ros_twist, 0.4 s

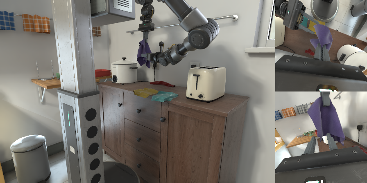R 401 -31 1069, 26 96 9, 97 -26 0, 37. L 451 12 1170, -14 0 -99, -3 100 0, 2. Base. Camera -528 -755 1080, 74 64 -23, 65 -76 -1

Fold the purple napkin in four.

right_twist: {linear: {x: -0.003, y: 0.012, z: 0.001}, angular: {x: 0.00, y: 0.00, z: 0.00}}
right_gripper: {position: 0.024}
left_twist: {linear: {x: 0.000, y: 0.000, z: 0.000}, angular: {x: 0.00, y: 0.00, z: 0.00}}
left_gripper: {position: 0.005}
cmd_vel: {linear: {x: 0.000, y: 0.000}, angular: {z: 0.000}}
